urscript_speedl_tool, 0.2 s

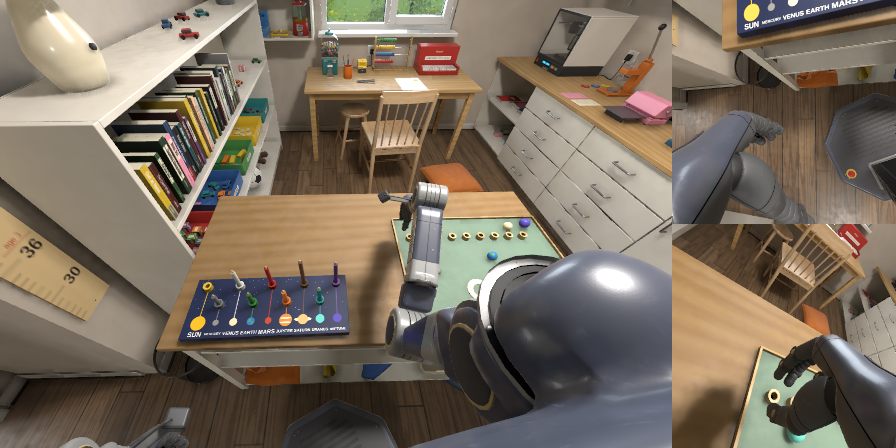R 221 599 547, -1 100 -1, 19 1 98, 27, tips 15 26 125, 24 68 126, 6 68 126, -10 40 66, -21 39 59. L -261 593 -35, 31 85 -43, 50 -53 -68, 96, tips 15 12 123, 21 -106 124, 4 -106 125, -13 -107 122, -28 -104 102. Base. Head -26 48. Camera 729, 0 74 67, 100 0 0

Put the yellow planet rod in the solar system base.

speedl(in_tool([-0.213, 0.085, 0.022, -0.01, -0.02, 0.44]), a=5) # right
rq_move(183) # right
set_thumb([0.000, 0.000, 0.000]) # right
set_index([0.000, 0.000, 0.000]) # right
set_middle([0.000, 0.000, 0.000]) # right
set_ring([0.000, 0.000, 0.000]) # right
set_little([0.000, 0.000, 0.000]) # right
speedl(in_tool([0.001, 0.001, 0.000, 0.00, 0.00, 0.00]), a=5) # left
rq_move(0) # left
set_thumb([0.000, 0.000, 0.000]) # left
set_index([0.000, 0.000, 0.000]) # left
set_middle([0.000, 0.000, 0.000]) # left
set_ring([0.000, 0.000, 0.000]) # left
set_little([0.000, 0.000, 0.000]) # left
set_base([0.000, 0.000, 0.00])
set_head([0.00, 0.00])
